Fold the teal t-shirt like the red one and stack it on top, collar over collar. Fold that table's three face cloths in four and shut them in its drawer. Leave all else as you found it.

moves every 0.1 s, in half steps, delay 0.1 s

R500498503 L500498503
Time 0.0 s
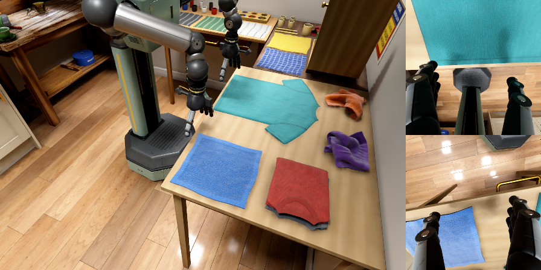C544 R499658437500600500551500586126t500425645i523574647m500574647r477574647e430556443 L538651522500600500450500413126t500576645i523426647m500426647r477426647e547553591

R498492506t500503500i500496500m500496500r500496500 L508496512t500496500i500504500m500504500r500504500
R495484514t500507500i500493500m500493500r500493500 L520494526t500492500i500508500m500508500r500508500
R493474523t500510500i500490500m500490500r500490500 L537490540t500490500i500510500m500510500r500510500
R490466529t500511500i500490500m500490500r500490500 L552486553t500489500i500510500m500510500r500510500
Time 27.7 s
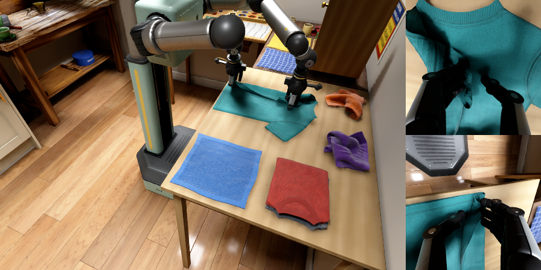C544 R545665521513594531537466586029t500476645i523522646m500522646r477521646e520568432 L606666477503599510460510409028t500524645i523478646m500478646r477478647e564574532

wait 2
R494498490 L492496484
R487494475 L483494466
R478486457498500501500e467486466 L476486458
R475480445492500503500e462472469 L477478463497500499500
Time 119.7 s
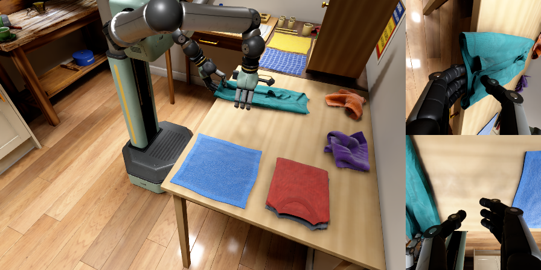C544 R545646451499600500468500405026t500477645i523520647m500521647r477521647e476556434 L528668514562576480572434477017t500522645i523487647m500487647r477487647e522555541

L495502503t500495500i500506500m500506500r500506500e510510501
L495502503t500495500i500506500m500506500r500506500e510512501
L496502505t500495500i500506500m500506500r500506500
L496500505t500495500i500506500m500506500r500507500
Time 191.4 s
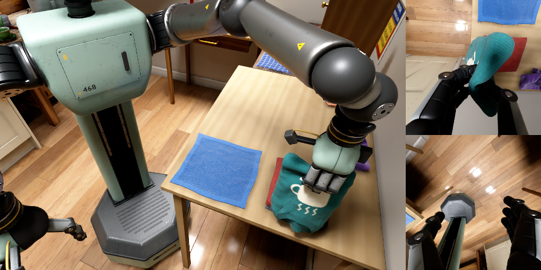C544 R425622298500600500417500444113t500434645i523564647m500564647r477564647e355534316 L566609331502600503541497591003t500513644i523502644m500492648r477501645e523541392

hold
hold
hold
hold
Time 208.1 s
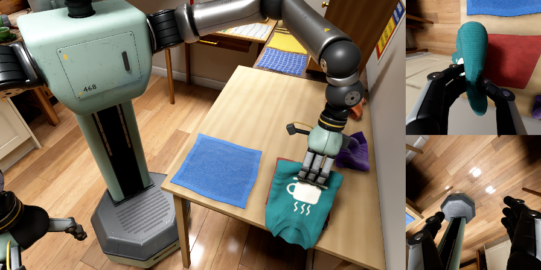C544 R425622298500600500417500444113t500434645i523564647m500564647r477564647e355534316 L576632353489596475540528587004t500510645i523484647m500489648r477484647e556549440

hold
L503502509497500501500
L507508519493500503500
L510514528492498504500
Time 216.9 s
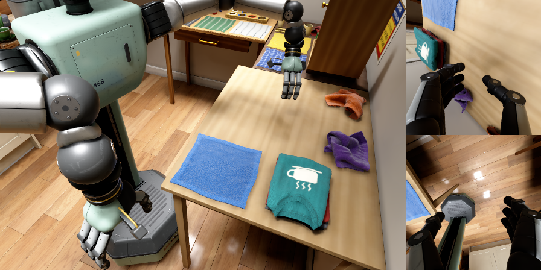C544 R464622311500600500440500420113t500434645i523564647m500564647r477564647e388534306 L588640462495582443507558581034t500527645i523475647m500475647r477475647e526572531

B492495562
B494496553
B495497542
B497498528
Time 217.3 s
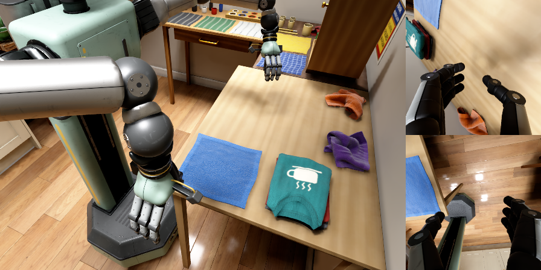C544 R482621323500600500455500411113t500434645i523564647m500564647r477564647e410534304 L577640493505582442492558581034t500527645i523475647m500475647r477475647e503572551

B498499514
hold
hold
hold
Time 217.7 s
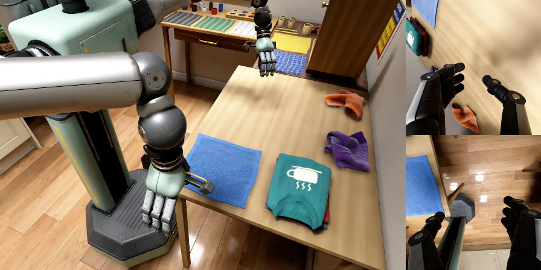C544 R485622326500600500459500409113t500434645i523564647m500564647r477564647e416534304 L574640499507582443489558581034t500527645i523475647m500475647r477475647e496572556

hold
hold
Lt500504501i500493501m500496501r500493502
Lt500517505i500475503m500483504r500472503
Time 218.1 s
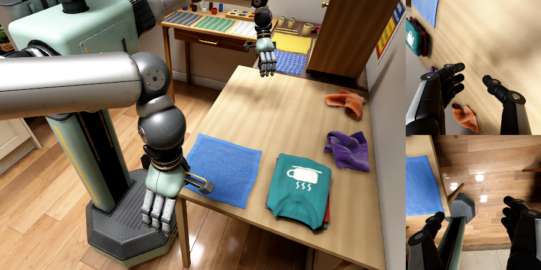C544 R485622326500600500459500409113t500434645i523564647m500564647r477564647e416534304 L574640499507582443489558581034t500527645i523475647m500475647r477475647e496572556

Lt500532504i500444496m500468503r500450499
Lt500543499i500435485m500463500r500433483
Lt500533497i500454484m500466496r500452483
Lt500521496i500479489m500479496r500471483
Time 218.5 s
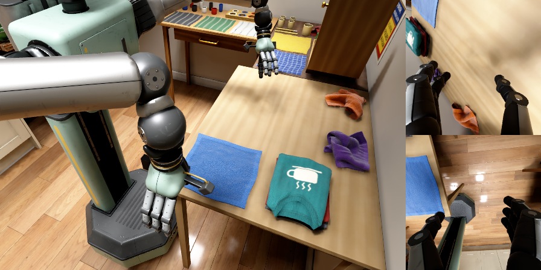C544 R485622326500600500459500409113t500434645i523564647m500564647r477564647e416534304 L575640499507582443489558581088t500552650i523426647m500447651r477428648e496572556

Lt500512496i500487490r500488490
Lt500508497
Lt500504498i500493494
Rt500499500i500504499m500501500r500504499
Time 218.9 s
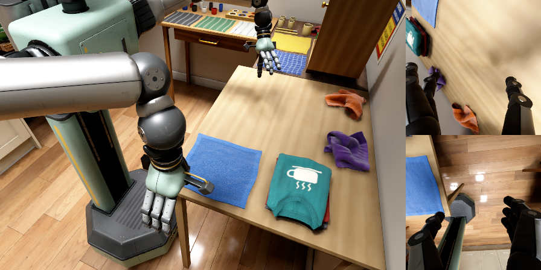C544 R485622326500600500459500409113t500434645i523564647m500564647r477564647e416534304 L574640499507582443489558581126t500575645i523400631m500427647r477399630e496572556

Rt500496501i500511497m500503501r500514497
Rt500493501i500526491m500507501r500529490 Lt500501500r500499500
Rt500492500i500528489m500508500r500530487
Rt500494500i500527485
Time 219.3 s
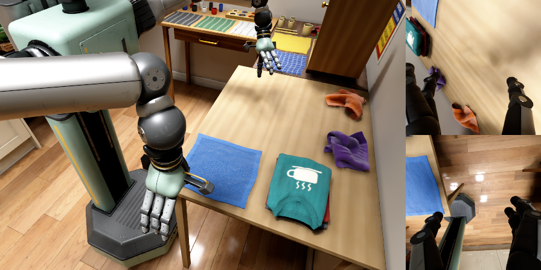C544 R485622326500600500459500409123t500429645i523581642m500570647r477584642e416534304 L574640499507582443489558581126t500576645i523398629m500426647r477397629e496572556

Rr500511492
Rr500508494
Ri500504497
Lt500499500
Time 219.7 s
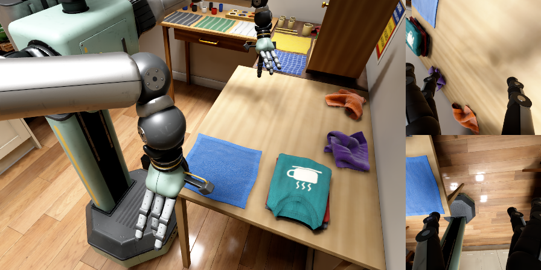C544 R485622326500600500459500409126t500424645i523601630m500574647r477601630e416534304 L574640499507582443489558581126t500576645i523398629m500426647r477397629e496572556

R501502502500504500500t500504500m500496500 L495498489501506497500t500496500m500504500
R505506506500510500500t500508500m500492500 L490498478505512496500t500492500m500507500
R511512510500516500500t500510500m500490500 L488498464507520492500t500490500m500510500
R517516514500520500500t500510499m500490499 L485500452508526490500t500489500m500510500
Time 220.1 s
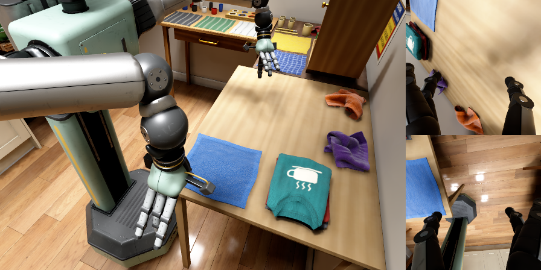C544 R486623327500600500454500411120t500430646i523603629m500568647r477603629e417534305 L573640496505583444496556583120t500570645i523398629m500432647r477397629e497571556

R520518515500522500500t500509499m500490499 L482500447510530489500t500491500m500510500
R521516517500524500500t500508500m500489500 L480500447512530488500t500492499m500510499
R518516516499524498500t500507500m500489500 L481500449512530488500t500494499m500510499
R518516516499524498500t500506500m500489500 L481500449510530489500t500494500m500511500
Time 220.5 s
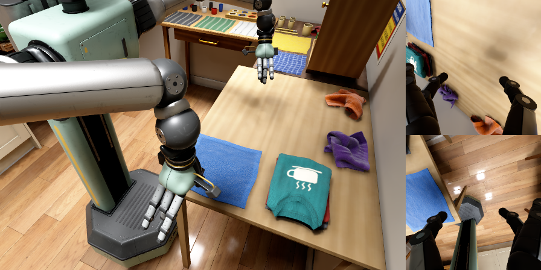C544 R491626331499600500439499420097t500440645i523603629m500555646r477603629e423536306 L570641485501587450519548585097t500560645i523398629m500445647r477397629e501569552

R518516516502524499500t500507500m500488500 L482500447510530489500t500493500m500511500
R518516516502524499500t500507499m500488500 L483502448510530489500t500492500m500511500
R520516515500524500500t500508499m500488500 L484502450510530489500t500492500m500512500e529478467
R518516516500522500500t500509500m500488500 L484500450510530489500t500491500m500512500
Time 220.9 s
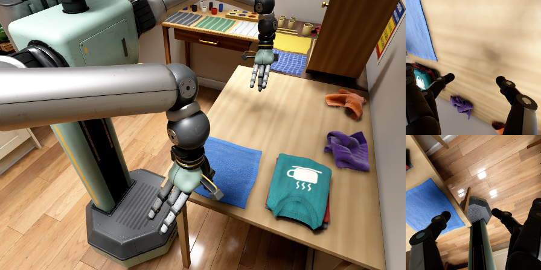C544 R496630334500600500426500433076t500447645i523603629m500541646r477603629e429538307 L567642474498591458542539582077t500553645i523398629m500457646r477397629e506566547

R518514516499522498500t500509500m500488500 L484500450510530489500t500491500m500512500
R518514516499524498500t500509500m500488500 L483502453510530489500t500491500m500512500
R520514515500524500500t500509500m500495500 L483502453510530489500t500491500m500511500
R520516515500524500500t500509500m500495500 L485502452510530489500t500491500m500505500
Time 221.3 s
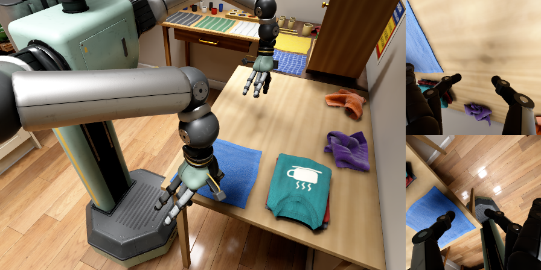C544 R501634338500600500415500447053t500456645i523603629m500527647r477603629e435540309 L564643464497594466563528572054t500543645i523398629m500471647r477397629e512562540

R520516515500524500500t500510500m500496500 L485502452510530489500t500490500m500504500
R518516516500524500500t500512500 L486502454510530489500t500489500e525476453
R521514517499524498500t500512500m500498500 L484504450509532491500t500488500
R522516519501524497500t500503499m500494499e530508517 L484504446510532493500t500497499m500506499
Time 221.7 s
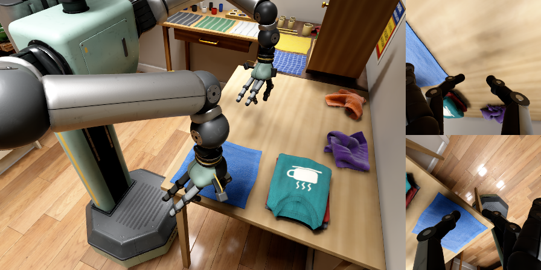C544 R506638341499600500407499463038t500467645i523603629m500523646r477603629e441542311 L561644454498597474580517557039t500533645i523398629m500476647r477397629e517558531

R524518520502524499500t500501500m500500501e530510517 L483506444508532494500t500499500m500501500
R526518519500522500500t500502500m500501500 L484506441508532494500t500497500
R528518522500524500500m500498499 L484508441509532496500t500496499m500502499
R528518522500524500500t500510498i500497503m500487496r500497502 L483508439509532496500t500490498i500503503m500513496r500503502
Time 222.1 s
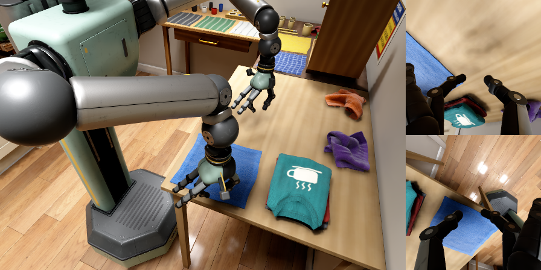C544 R512642346500600500402500481034t500471645i523603629m500522647r477603629e447545315 L558646441497598482592510537033t500529645i523398629m500478646r477397629e523554518

R527518521500524500500t500501500i500499500m500501500r500499500 L484508441508532494500t500498500i500499500m500498500r500501500
R527516521499524498500t500502500i500500499r500501499 L485506443506532495500t500499500r500499499
R524516520499524498500i500502498 L485508448507532497500t500501501i500499499m500492502
R524516518500524500500 L486510451508532494500
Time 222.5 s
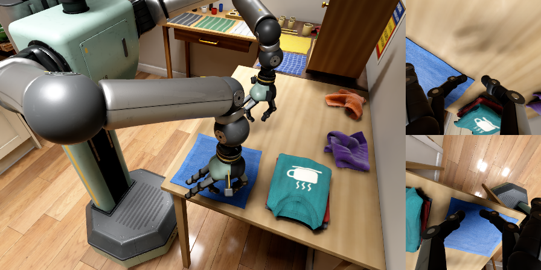C544 R518646350500600500400500499028t500475645i523601630m500520646r477599632e454548320 L556648429496599489599506514028t500525644i523397629m500479646r477398629e527552502

R523516516500524500500i500501500 L488510455508532494500
R519514513499522498500 L490508458508532494500e502492427
R515514513499524498500 L490508463508532494500e498490428
R513514509500524500500 L490508469508532494500
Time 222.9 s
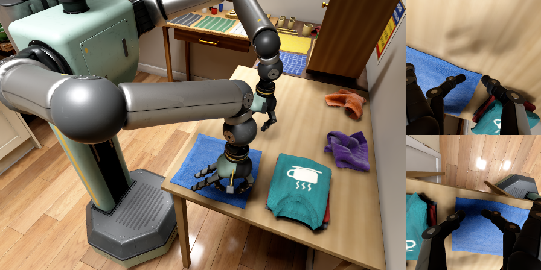C544 R523650353500600500402500517030t500475645i523603629m500522646r477601631e459552324 L554650419498600496599501489030t500525645i523398629m500477646r477397629e528551487

R517526508500524500500 L486522460505532498500
R527542510500524500500 L483538444502530499500
R523544507500520500500 L486542449500526500500
R512532503499516498500 L492534473500520500500
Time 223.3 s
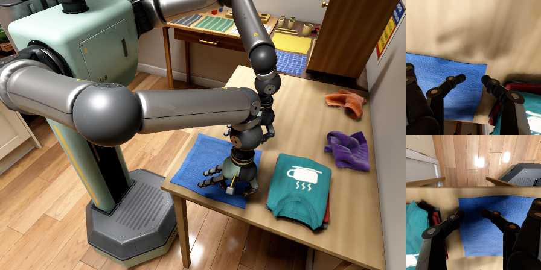C544 R528657356499600500406499535030t500475645i523603629m500522646r477601631e464558327 L551656409500600500594500466030t500525645i523398629m500477646r477397629e528552474

R502514504 L496518491499510498500
L496504500499504498500
hold
hold
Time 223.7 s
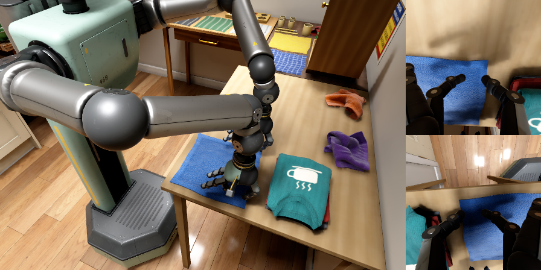C544 R529660356500600500408500540030t500475645i523603629m500522646r477601631e466561328 L551660407500600500591500459030t500525645i523398629m500477646r477397629e528554469

hold
hold
hold
L499498503
hold
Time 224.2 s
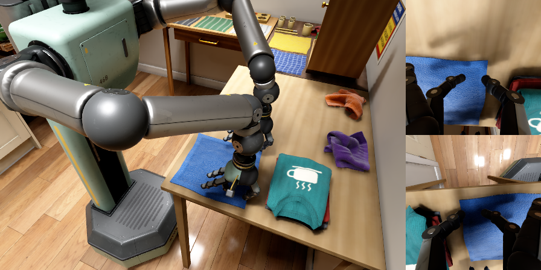C544 R529660356500600500408500540030t500475645i523603629m500522646r477601631e466561328 L551660407500600500591500460030t500525645i523398629m500477646r477397629e528554469

L499500503
hold
hold
R501506502 L501504502
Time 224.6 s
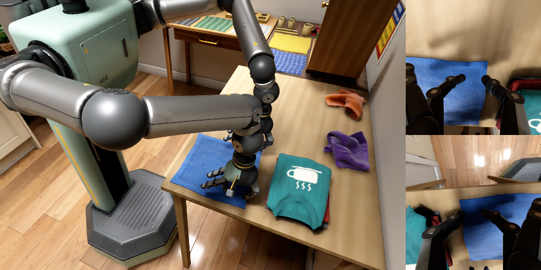C544 R529660356500600500408500540030t500475645i523603629m500522646r477601631e466561328 L551660407500600500592500460030t500525645i523398629m500477646r477397629e528554470

R502514504 L505512502
R501524502 L506522504
R501528502 L503528503
R499524503 L500526500
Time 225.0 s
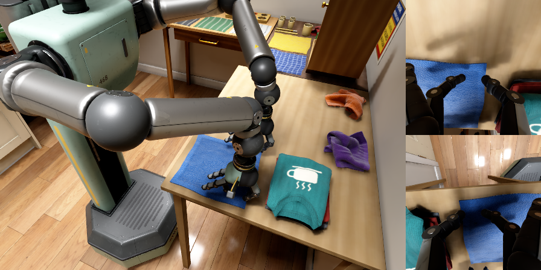C544 R530663356500600499408500540030t500475645i523603629m500522646r477601631e467563329 L552663408500600500592500460030t500525645i523398629m500477646r477397629e528556469

R498516501 L498516501
L496508502
hold
R498498501 L498498501
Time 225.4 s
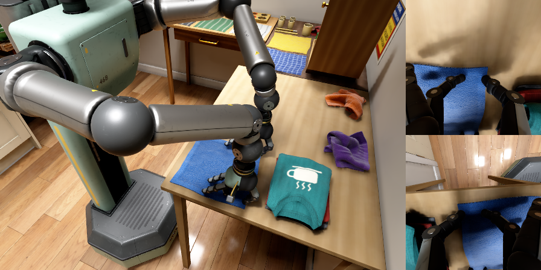C544 R530667356500600500408500540030t500475645i523603629m500522646r477601631e467566329 L553667408500600500591500460030t500525645i523398629m500477646r477397629e529559469

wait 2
R496502502 L498500501
R496504502 L498502501
R498504501 L498504501
R498504501 L498506501
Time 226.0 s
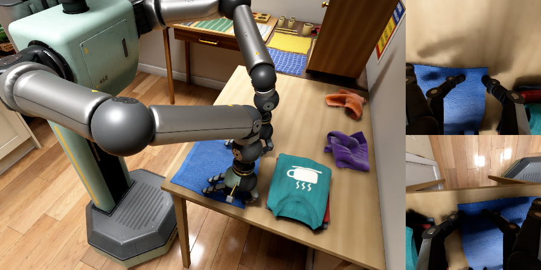C544 R530668356500600500408500540030t500475645i523603629m500522646r477601631e467566329 L553668408500600500592500460030t500525645i523398629m500477646r477397629e529559468

R498506501 L498506501
hold
Rm500501501 Lm500500501
hold
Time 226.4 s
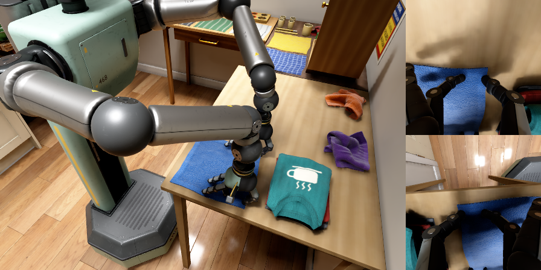C544 R530668356500600499408501540030t500476645i523603629m500523646r477601631e467566330 L553668407500600500591500460030t500525645i523398629m500477646r477397629e529560468

Rt500500501
hold
Rt500501501m500499501 Lt500498500m500501500
R496504502t500504500m500496500 L496504502t500495500m500505500
R493504503t500505500m500495500 L493504503
R491504504t500506500m500495500 L491504504t500495500
R490504502t500505500m500495500 L493504503t500495500m500505500
R492504502t500505500m500495500 L493504503t500495500m500504500
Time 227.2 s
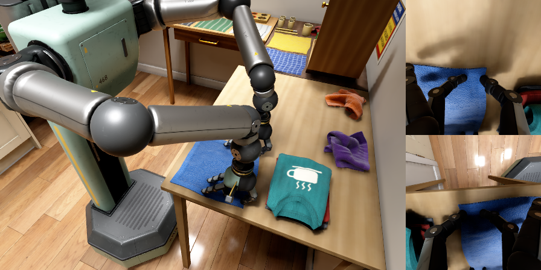C544 R530668357501600499408501540023t500479645i523603629m500519646r477601631e467566329 L552668408500600500591500460022t500521645i523398629m500481646r477397629e529559469

R493504503501502502500t500505500m500495500 L491504504t500495500m500504500
R491504504t500505500m500496500 L491504504t500495500m500504500
R491504504t500505500m500496500 L493504503t500495500m500504500
R490504502t500505500m500496500 L493504503t500495500
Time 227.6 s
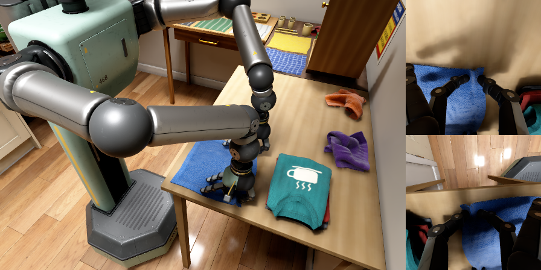C544 R529668357500600499408501540014t500483645i523603629m500515646r477601631e467566329 L551668408501600500591500460014t500517645i523398629m500485646r477397629e529559470

R490504502t500505500m500496501 L491504504t500496500m500504501
R490504502t500505500m500496501 L491504504t500496500
R490504502t500505500m500496500 L491504504t500496500m500503501
Rt500501500m500495500 Lt500495500m500504500
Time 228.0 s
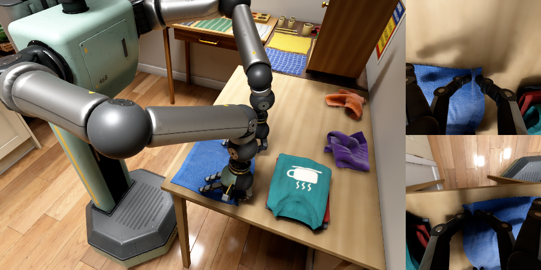C544 R527668357500600500408501540004t500488645i523603629m500509647r477601631e466566328 L550668409501600500592500460004t500512645i523398629m500490646r477397629e529559470

R494506501m500494500 Lt500499500m500505500
R494506501 Lm500505500
Rt500507497m500492496r500501499 Lt500500499m500506500
Rt500517493i500497502m500480489r500499501 L496504502t500489496i500502502m500512494r500503502
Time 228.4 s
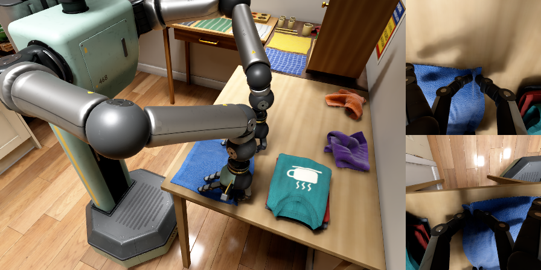C544 R527668358500600500408500540003t500486646i523603629m500507648r477601631e466566328 L549668409501600500592499460003t500513646i523398629m500492647r477397629e529559471

Rt500525488i500494505m500470480r500496504 Lt500480491i500505505m500524486r500506505
Rt500526486i500494505m500466477r500493506 Lt500473486i500506505m500533477r500506505
R496504500i500494505r500492506 Li500506505m500532478r500506505
Ri500494505 Li500506505r500506505
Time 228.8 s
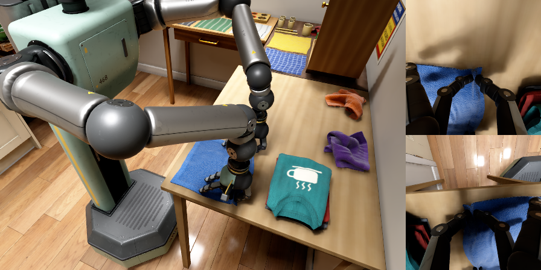C544 R527668358500600500408500540001t500488645i523598633m500507647r477597634e466566328 L549668409500600500592500460000t500511645i523401633m500494647r477402632e529559471

Ri500493505r500494504 Li500507505r500507505
R496502500500500500500i500493505r500494504 L497502503i500507505r500507504
R494492501r500494504 L495492504r500507504
R490480502i500496503r500495503 L491478504500500500500i500506503r500507504
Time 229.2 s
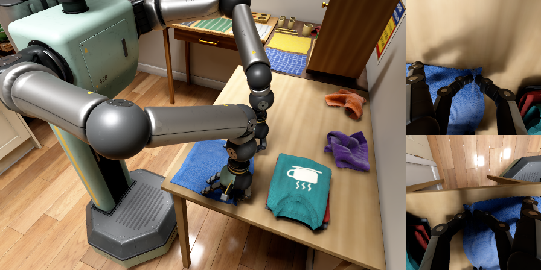C544 R527668358500600500408501540001t500488645i523591639m500507647r477590639e466566327 L550668409500600500592500460000t500511645i523409638m500494647r477409638e529559471

R486464504499500498500 L487462506499500498500t500476487r500507504
R482452508498500496500i500499500r500498501 L482452508498500496500i500504502r500507504
R476448511498500495500i500501499r500498501 L476450511498498495500i500506503r500507504
R472454511498500495500r500498501 L473454512498500495500i500506503
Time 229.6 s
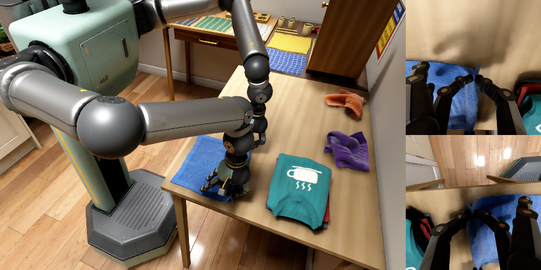C544 R525661359502600499408502540001t500488645i523587641m500507647r477585642e463562325 L547661410502600499591498460000t500511645i523415642m500493647r477417643e529554474

R470458511498500495500r500498501 L471458513498500495500
R468460512498500495500r500498501e480464489 L468460512498500495500i500504502
R463464515497500493500m500467478r500498501e480456494 L461464516497500493500
R457468517497500493500e478462490 L458468519496500491500
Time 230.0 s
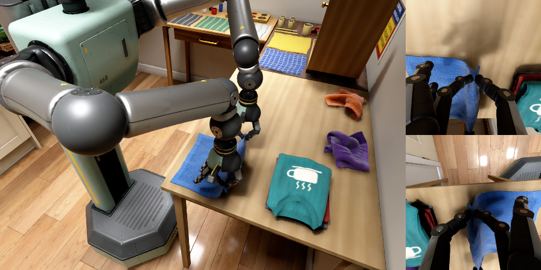C544 R519652361506600497409507540001t500488645i523584643m500507647r477583643e458555321 L541652412506600497591493460000t500511645i523421644m500493646r477422645e527548481

R456474520497500493500r500498501 L456474520496500491500
R454480519496500491500 L452480520496500491500
R452488520496500491500 L452488520496500491500e493488514
R450494521497500488500 L450494521496500491500e494488511
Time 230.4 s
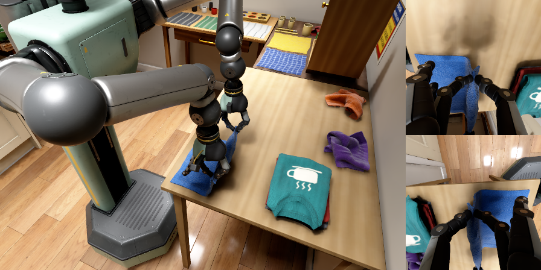C544 R511647365512599495409513540001t500488645i523584643m500507647r477581644e454549319 L533647416512599494591487460000t500511645i523422645m500494646r477422645e526544487

R450502521495500489500r500499500 L451502522496500491500e496494506
R450508521496500491500 L450508521496500491500
R455518521497500493500r500499500 L452516520496500491500m500532479
R456524518497500493500r500498501 L456522518496500491500
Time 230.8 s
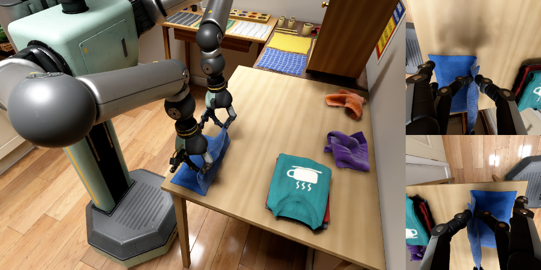C544 R499647369521597491411523539001t500488645i523584643m500506647r477580645e451548317 L521647421520597491589478461000t500511645i523422645m500494646r477422645e525542489

R459530516496500491500 L460530518497500493500
R463534515497500493500e519514513 L461534516497500493500
R466540513498500495500 L465540514497500493500
R471542513498500495500 L471542513498500495500
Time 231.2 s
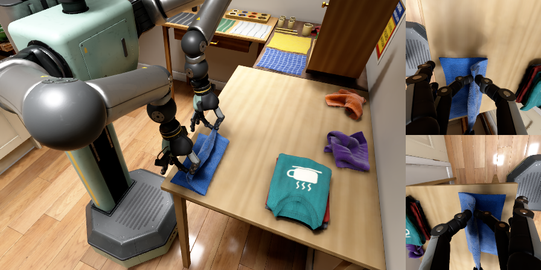C544 R492652372526596489412529539001t500488645i523584643m500506647r477578645e455551319 L514652424526596488588472462000t500511645i523422645m500494646r477422645e526545485

R476546511498500495500 L476546511498500496500
R479546507498500496500 L479546507498500496500
R485536505498500496500 L485536505e504528470
R491524504 L491524504499500498500
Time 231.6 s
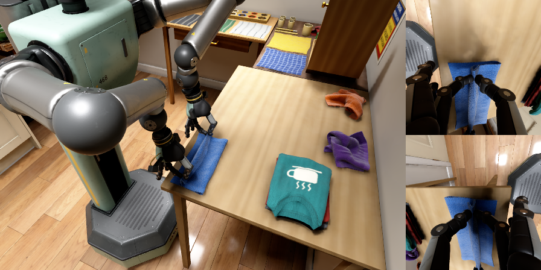C544 R486663375530594487414533538001t500488645i523584643m500506646r477578645e460558322 L508663426530594486587467462000t500511645i523422645m500494646r477422645e529553478

R496512502 L495512502499500498500
R498504501
hold
hold
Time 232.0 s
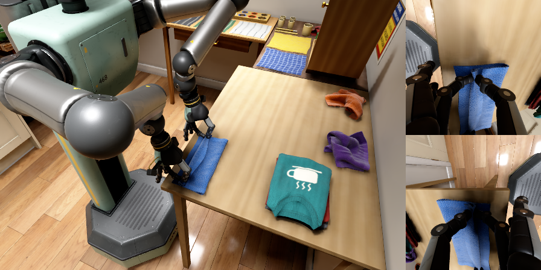C544 R485667375531594487414534538001t500488645i523584643m500506646r477578645e462561323 L507666427531594486586466462000t500511645i523422645m500494646r477422645e529555475

R500498500t500521489i500506496m500471482r500502499 L500498500t500479489i500498499m500528483r500498498
R502496499t500505496i500507495m500491493r500512493 L502496499t500495496i500488493m500508494r500489494
R502496499t500486499i500513491m500515499r500516491 L504496498t500514499i500481488m500484500r500482489
R502496499t500480499m500524500r500520487 L504496498t500521500i500484491m500476501r500482489
R502496499t500477500m500527501r500515489 L502496499t500523500i500487491m500473501r500487491
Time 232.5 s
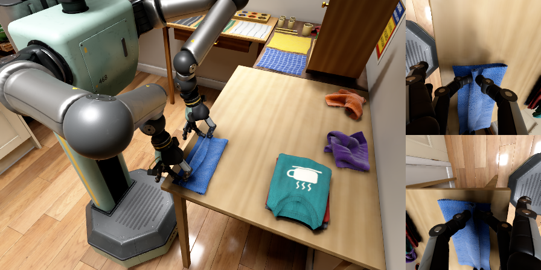C544 R485666375531594487414534538009t500484644i523590639m500511645r477590639e461560323 L508666427531594486586466462009t500516644i523410638m500489645r477410639e529555476

R502496499t500486500m500516501r500510492 L502496499t500514500i500491493m500484500r500490492
R502496499t500494500i500504496m500506500 L502496499t500506500m500494500r500494495
R502496499i500504496 L502496499i500496496
R502496499m500501501 L502496499i500496496
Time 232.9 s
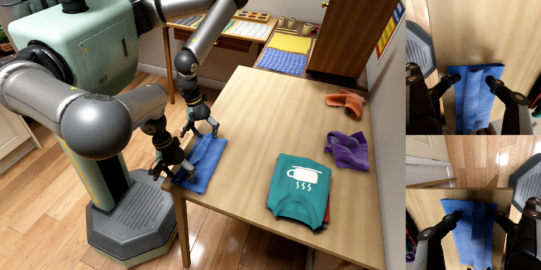C544 R486666375531594487414534538046t500467645i523597634m500531646r477602630e461560322 L508665426531594486586466462046t500533645i523401633m500468646r477399630e529554477

R502496499 L502496499m500501500
R502496499m500499500 L502496499
R502496499m500499500 L502496499i500496496
R502496499 L501496497
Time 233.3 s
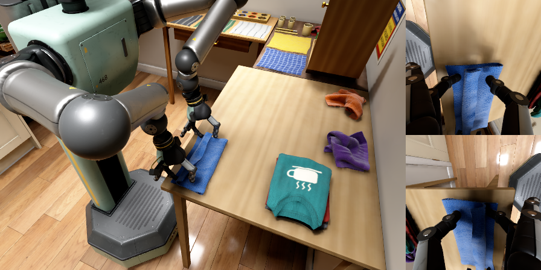C544 R487665374531594487414534538047t500467645i523596634m500532647r477602629e460559322 L509665426531594486586466462046t500533645i523402633m500469647r477397629e529554477

R502496499 L501496497
R502496499 L502496499
R502496499 L502496499i500496496
R503494501 L502496499
